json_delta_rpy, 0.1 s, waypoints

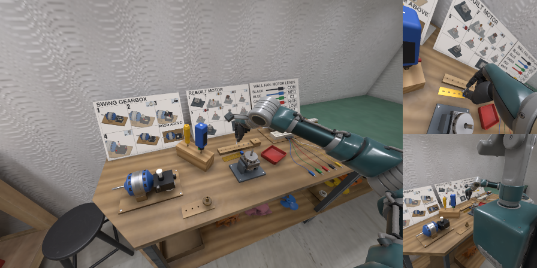R 591 -256 987, 6 1 -100, 100 -8 6, 0, tips 15 36 124, 16 58 125, 7 44 72, -10 40 64, -21 39 58. Base. Head -9 36. Camera 140 -18 1361, 80 -12 -59, -16 -99 0

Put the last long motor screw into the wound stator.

{"arm": {"position": {"x": -57.5, "y": -42.5, "z": 43.1}, "rotation": {"roll": 0.7, "pitch": 0.3, "yaw": -17.6}, "thumb": {"thumb_x": 0.0, "thumb_y": 0.7, "thumb_z": 0.1}, "index": {"index_x": 0.0, "index_y": -1.7, "index_z": -0.5}, "middle": {"middle_x": 0.0, "middle_y": 0.0, "middle_z": -0.1}, "ring": {"ring_x": -0.1, "ring_y": 0.1, "ring_z": 0.4}, "little": {"little_x": 0.0, "little_y": -0.3, "little_z": 0.6}}, "base": {"forward": -0.3, "left": -0.8, "turn_left": 0.0}, "head": {"pan": 0.3, "tilt": 0.3}}
